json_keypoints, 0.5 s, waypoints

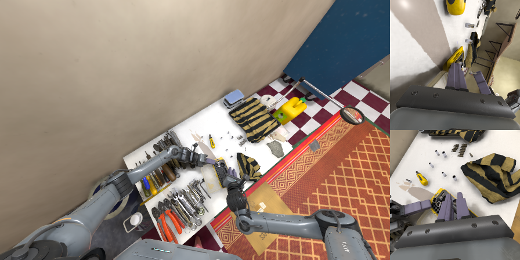R 345 -191 85, 72 -5 -69, -23 -96 -17, 14. L 390 -85 35, 2 -88 -48, 1 -48 88, 0. Base. Camera 220 8 881, 41 6 -91, 14 -99 0
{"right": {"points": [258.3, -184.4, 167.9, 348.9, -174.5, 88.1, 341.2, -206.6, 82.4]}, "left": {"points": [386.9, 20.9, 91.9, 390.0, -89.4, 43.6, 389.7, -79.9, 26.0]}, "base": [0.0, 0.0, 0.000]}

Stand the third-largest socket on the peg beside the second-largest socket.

{"right": {"points": [268.4, -139.1, 149.2, 357.4, -134.1, 68.2, 352.9, -153.3, 64.7]}, "left": {"points": [383.5, 22.0, 86.4, 386.5, -87.3, 35.9, 386.3, -77.3, 18.3]}}
